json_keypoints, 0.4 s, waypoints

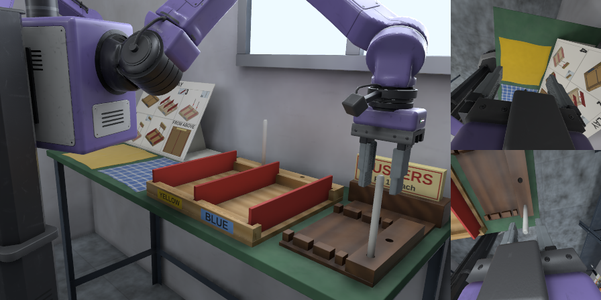R 92 -668 155, 0 0 -100, -37 -93 0, 40. L 540 334 251, 0 0 -100, 92 -40 0, 94. Base. Camera -526 -658 349, 89 38 -25, 40 -92 2
{"right": {"points": [92.1, -668.2, 275.1, 103.3, -640.7, 155.0, 81.0, -696.0, 155.1]}, "left": {"points": [539.9, 334.1, 370.5, 592.5, 311.6, 250.6, 487.9, 356.9, 250.4]}, "base": [0.0, 0.0, 0.000]}

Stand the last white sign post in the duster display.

{"right": {"points": [92.3, -668.3, 274.9, 96.0, -659.2, 154.9, 88.5, -677.7, 154.9]}, "left": {"points": [540.1, 334.0, 370.6, 592.7, 311.5, 250.7, 488.0, 356.8, 250.5]}}
